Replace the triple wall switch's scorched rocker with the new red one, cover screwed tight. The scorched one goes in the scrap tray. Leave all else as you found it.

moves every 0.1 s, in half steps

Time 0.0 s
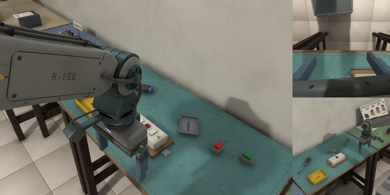C538 R486608328499600499427500568110e443517259

hold
R500496500
R500488500e500488500
R500476500e500476500
R500466500e501464502
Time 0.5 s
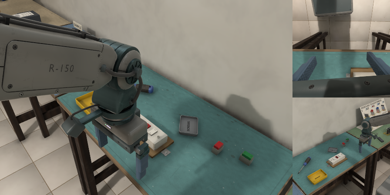C538 R486604328499600499427500568110e443515259

R500456500e500458500
R500446500e498454496
R500448500e499456498
R500454500e500458500
R502458499e500458500
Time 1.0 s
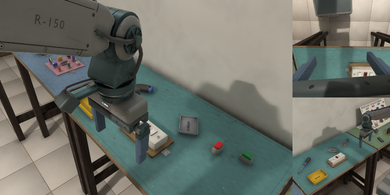C538 R486592328499600499427500568110e442504258

R502458499e500458500
R500460500e500458500
R500458500e500458500
R500460500e500458500
R500458500e500458500
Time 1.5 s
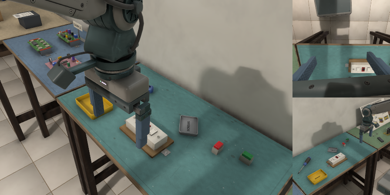C538 R486581328499600499427500568110e442493258

R500458500e500458500
R500458500e500458500
R500458500e500458500
R500460500e500458500
R500458500e500458500
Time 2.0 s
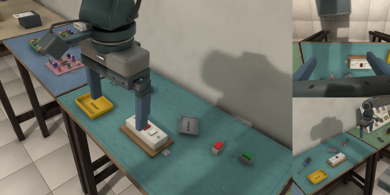C538 R486570328499600499427500568110e442482258

R500460500e500458500
R500458500e500458500
R500464500e501458502
R500472500e504458503
R500486500e504474503
